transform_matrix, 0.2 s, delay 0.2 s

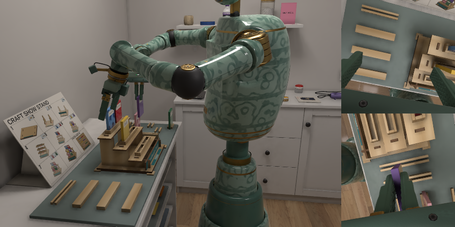R 423 -208 236, 8 28 -96, 96 -27 0, 10. L 531 186 299, 32 -9 -94, -26 -97 0, 108. Base. Camera 418 1273 636, -9 -95 -31, -99 10 -2
right matrix: 0.264 0.962 0.075 0.423 0.920 -0.274 0.280 -0.208 0.289 -0.005 -0.957 0.236; gripper: 0.010
left matrix: 0.911 -0.261 0.320 0.531 -0.247 -0.965 -0.086 0.186 0.331 0.000 -0.944 0.299; gripper: 0.108
base: 0.000 0.000 0.000

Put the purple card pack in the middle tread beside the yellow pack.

right matrix: 0.262 0.961 0.083 0.448 0.919 -0.275 0.281 -0.118 0.293 0.002 -0.956 0.247; gripper: 0.000
left matrix: 0.911 -0.261 0.320 0.531 -0.247 -0.965 -0.087 0.186 0.331 0.001 -0.944 0.299
